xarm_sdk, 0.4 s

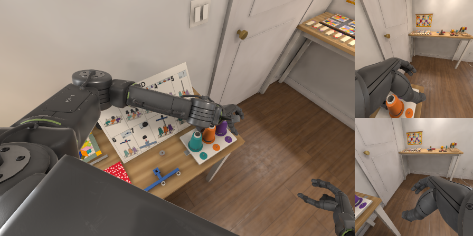R 360 -303 178, 40 56 -72, 81 -59 0, 55, tips 13 6 104, 20 73 105, 5 73 105, -9 34 56, -18 33 50. L 470 -50 229, 0 -62 -78, -100 0 0, 55, tips 12 -5 105, 20 -73 105, 6 -73 105, -8 -34 56, -18 -33 50. Base. Head 23 56. Camera 117 27 707, 52 22 -83, 39 -92 0
right.set_servo_cartesian([359.7, -302.5, 178.2, -179.7, -43.7, 54.0])
right.set_gripper_position(577)
right.move_thumb(13.0, 5.6, 104.5)
right.move_index(19.8, 72.8, 105.3)
right.move_middle(5.0, 73.1, 105.5)
right.move_ring(-8.6, 33.9, 55.5)
right.move_little(-18.2, 32.6, 49.7)
left.set_servo_cartesian([470.2, -49.9, 228.8, 180.0, -38.6, -89.8])
left.set_gripper_position(581)
left.move_thumb(12.5, -5.3, 104.6)
left.move_index(20.1, -73.1, 105.2)
left.move_middle(5.5, -73.0, 104.9)
left.move_ring(-8.0, -33.8, 55.7)
left.move_little(-17.9, -32.6, 49.9)
base.move(0.0, 0.0, 0.0)
head.move(22.9, 55.9)

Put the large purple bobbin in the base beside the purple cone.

right.set_servo_cartesian([359.0, -301.3, 178.8, -179.8, -43.7, 54.0])
right.set_gripper_position(575)
right.move_thumb(12.9, 5.9, 104.5)
right.move_index(19.8, 73.8, 105.3)
right.move_middle(5.0, 72.9, 105.5)
right.move_little(-17.9, 32.5, 49.7)
left.set_servo_cartesian([469.3, -48.8, 229.4, 180.0, -38.7, -89.9])
left.set_gripper_position(580)
left.move_thumb(12.5, -5.6, 104.6)
left.move_index(20.0, -73.3, 105.2)
left.move_middle(5.6, -73.2, 104.9)
left.move_ring(-8.0, -33.9, 55.8)
left.move_little(-17.5, -32.6, 49.1)
base.move(3.7, -5.1, 1.1)
